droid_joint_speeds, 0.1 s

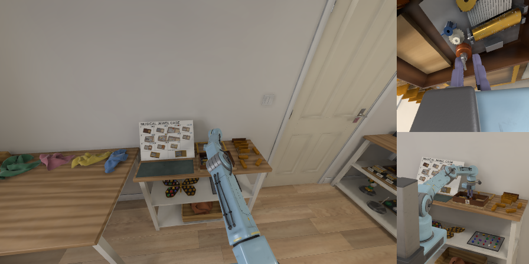R joints -9 80 -48 31 22 90 152, 793 -17 852, 5 0 -100, 23 97 1, 17. Torso joints 525. Base. Camera 29 176 1536, 85 -8 -52, -10 -100 0

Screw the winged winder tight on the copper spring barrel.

[-0.01, -0.15, 0.00, 0.16, -0.05, 0.04, -0.12, 0.76, 0.000, 0.000, 0.000, 0.00]
